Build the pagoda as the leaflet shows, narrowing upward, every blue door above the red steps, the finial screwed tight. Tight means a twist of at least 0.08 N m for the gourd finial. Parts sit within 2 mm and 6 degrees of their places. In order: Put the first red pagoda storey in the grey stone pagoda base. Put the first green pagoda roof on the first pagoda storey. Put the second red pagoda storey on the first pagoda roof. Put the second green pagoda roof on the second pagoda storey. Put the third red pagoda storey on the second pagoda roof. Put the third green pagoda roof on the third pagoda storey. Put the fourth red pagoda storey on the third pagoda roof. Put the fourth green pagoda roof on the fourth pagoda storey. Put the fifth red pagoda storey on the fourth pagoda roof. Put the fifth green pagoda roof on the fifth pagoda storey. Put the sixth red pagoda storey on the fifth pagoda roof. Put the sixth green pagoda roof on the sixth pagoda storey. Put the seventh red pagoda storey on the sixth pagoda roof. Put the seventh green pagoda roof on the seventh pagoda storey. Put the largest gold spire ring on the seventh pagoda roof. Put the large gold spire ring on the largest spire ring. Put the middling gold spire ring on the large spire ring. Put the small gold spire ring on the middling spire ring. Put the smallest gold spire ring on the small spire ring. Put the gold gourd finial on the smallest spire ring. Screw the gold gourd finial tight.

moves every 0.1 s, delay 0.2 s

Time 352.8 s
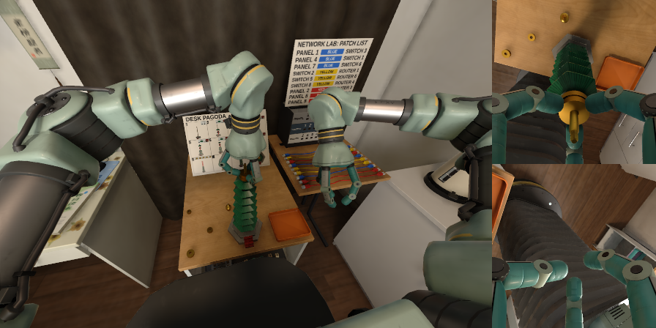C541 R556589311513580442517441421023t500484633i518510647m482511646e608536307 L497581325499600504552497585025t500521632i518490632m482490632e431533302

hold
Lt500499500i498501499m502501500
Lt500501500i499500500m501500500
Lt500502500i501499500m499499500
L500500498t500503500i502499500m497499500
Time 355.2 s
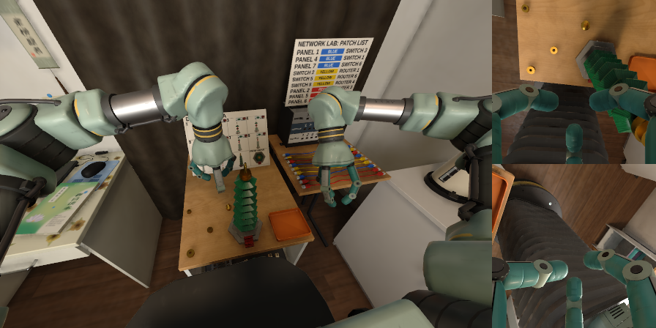C541 R556589311513580442517440421023t500484633i518510647m482511646e608535307 L474590321501600504570497571035t500526633i522487633m478488633e405541295

L461562469498524500500e459543479
L465562466498523501500
L468563465499522501500
L473563468499520501500
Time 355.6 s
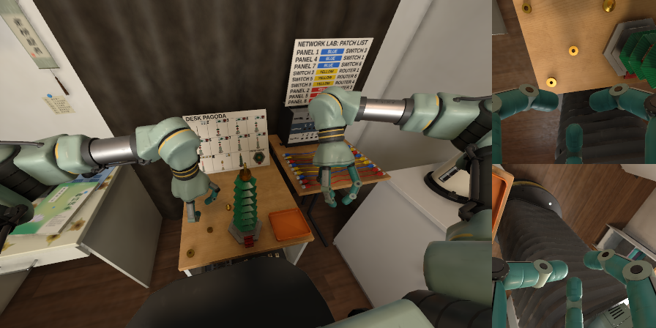C541 R556589311513580442517441421023t500484633i518510647m482511646e608535307 L460611313501600501587498549035t500526633i522487633m478488633e391555289

L477562472500517500500
L485554481500512500500
L491543489500507500500
L497526496
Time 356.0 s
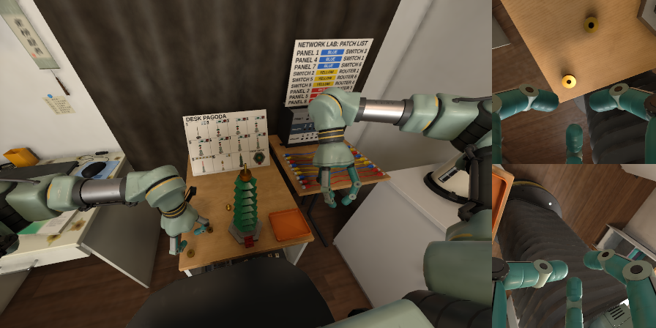C541 R556589311513580442517441421023t500484633i518510647m482511646e608536308 L452630304500600500595500530035t500526633i522487633m478488633e385564283

L499512498
hold
hold
hold
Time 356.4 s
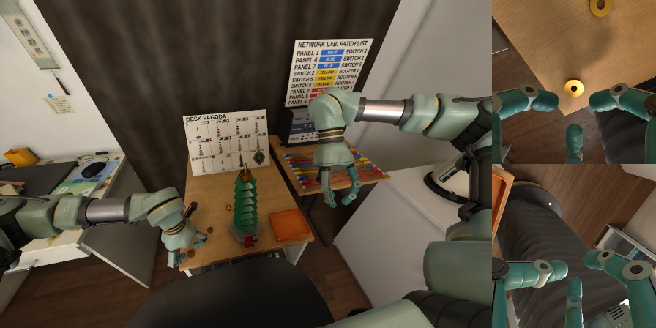C541 R556589311513580442517440421023t500484633i518510647m482511646e608536308 L450642301500600500597500524035t500526633i522487633m478488633e383571281

L499503499
L499508500
L499516500
L500521500
L500523499
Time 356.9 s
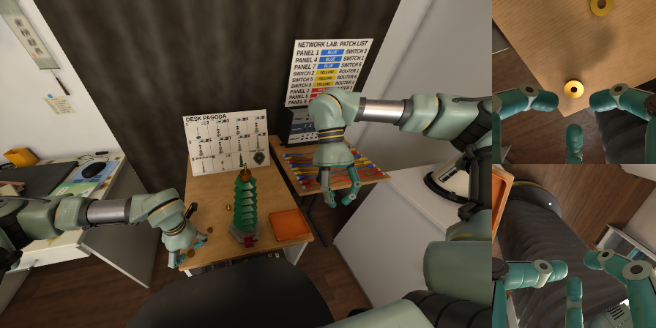C541 R556589311513580442517441421023t500484633i518510647m482511646e608536308 L449644301500600500597500524035t500526633i522487633m478488633e383573281

L500522498
L499517499
L499513499
L499507499
